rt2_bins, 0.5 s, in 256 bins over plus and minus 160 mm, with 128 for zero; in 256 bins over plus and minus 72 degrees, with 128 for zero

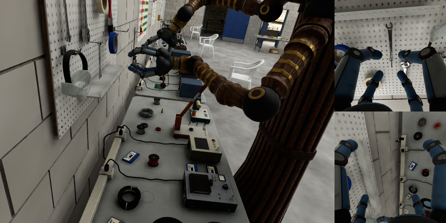R 700 -192 1309, 51 1 -86, -58 74 -34, 195, tips 0 -107 179, 107 0 179, 0 107 179, -108 0 179. L 777 114 1341, 100 -2 -6, -3 75 -66, 60, tips 0 40 179, 40 0 179, 0 -40 179, -40 0 179. Camera 631 1132 1588, -4 -90 -43, -99 -2 12

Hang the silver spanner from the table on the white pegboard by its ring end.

1 128 128 128 128 128 128 1 128 128 128 128 128 128 128 128 128 128 128 128 128 128 128 128 128 128 177 128 128 128 128 128 128 128 128 128 128 128 128
